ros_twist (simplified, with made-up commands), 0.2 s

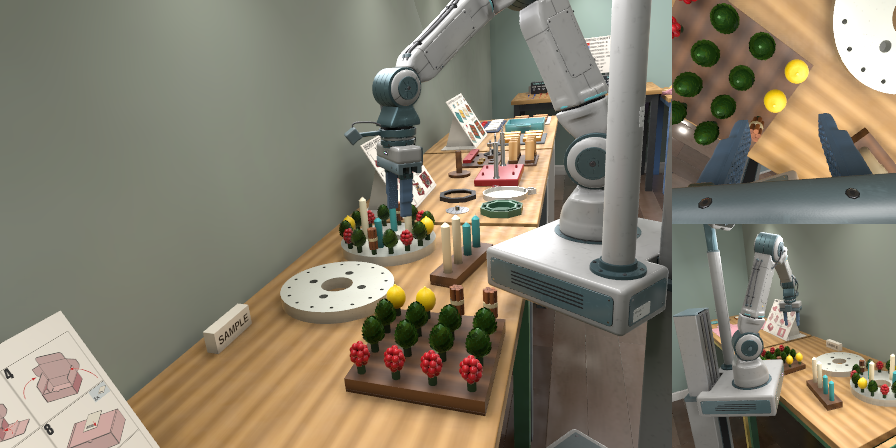R 213 402 273, 2 7 -100, 97 -26 0, 55. Base. Camera -549 968 559, 83 -46 -31, -52 -85 -12

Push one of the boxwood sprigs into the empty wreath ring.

twist: {linear: {x: -0.044, y: 0.137, z: -0.194}, angular: {x: 0.03, y: 0.00, z: 0.35}}
gripper: {position: 0.055}
cmd_vel: {linear: {x: 0.000, y: 0.000}, angular: {z: 0.00}}
